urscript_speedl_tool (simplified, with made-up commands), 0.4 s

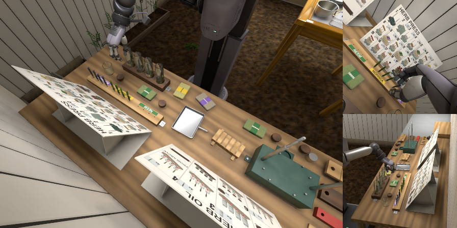R -197 469 530, 0 100 0, -58 1 -82, 20, tips 13 23 105, 20 56 106, 5 56 106, -8 34 55. Base. Camera 652, 0 87 49, 100 0 0

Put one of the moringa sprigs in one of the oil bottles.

speedl(in_tool([0.121, 0.143, 0.041, 0.00, 0.00, 0.00]), a=5)
rq_move(189)
set_thumb([0.000, 0.000, 0.000])
set_index([0.000, 0.000, 0.000])
set_middle([0.000, 0.000, 0.000])
set_ring([0.000, 0.000, 0.000])
set_base([0.000, 0.000, 0.000])
